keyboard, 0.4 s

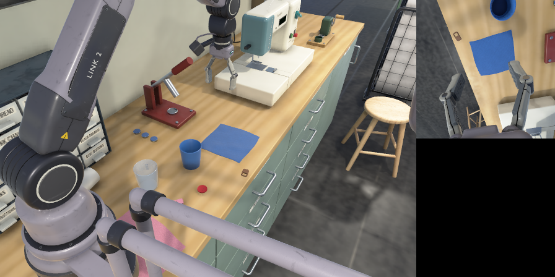R 31 400 731, -1 100 0, -85 -1 52, 61. Camera 684, 0 63 78, 100 0 0

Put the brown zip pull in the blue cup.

> d33 f76 s26 q4 x27
